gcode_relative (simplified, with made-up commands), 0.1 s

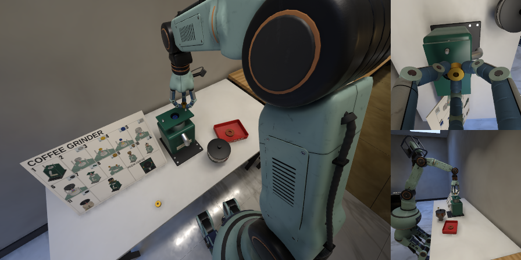R 475 60 1039, 0 0 -100, -93 37 0, 19, tips 0 -17 146, 16 9 146, -15 9 146. Base. Head -22 53. Camera 44 182 1453, 55 -22 -80, -37 -93 0

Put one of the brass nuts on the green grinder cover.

G91 G1 X2.6 Y-2.0 Z-9.7 A0.0 B-0.1 C4.2 S4.0
